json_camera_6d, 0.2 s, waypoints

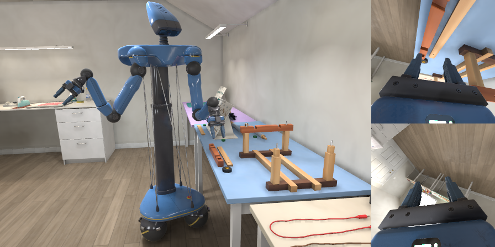R -764 -146 1445, -62 74 -25, 77 64 -1, 60. L 204 79 1462, 13 96 -26, 97 -7 23, 55. Base. Camera 1371, -3 -97 -23
{"right": {"position": [-0.764, -0.146, 1.445], "rotation": [-0.153, 0.203, 0.967, 0.772, 0.636, -0.011], "gripper": 0.060}, "left": {"position": [0.204, 0.079, 1.462], "rotation": [-0.197, 0.281, 0.939, 0.971, -0.073, 0.226], "gripper": 0.055}, "base": [0.000, 0.000, 0.000]}

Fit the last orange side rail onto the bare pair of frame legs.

{"right": {"position": [-0.764, -0.145, 1.445], "rotation": [-0.147, 0.210, 0.967, 0.774, 0.633, -0.019], "gripper": 0.060}, "left": {"position": [0.190, 0.099, 1.467], "rotation": [-0.093, 0.267, 0.959, 0.992, -0.056, 0.112], "gripper": 0.055}, "base": [0.000, 0.001, 0.000]}
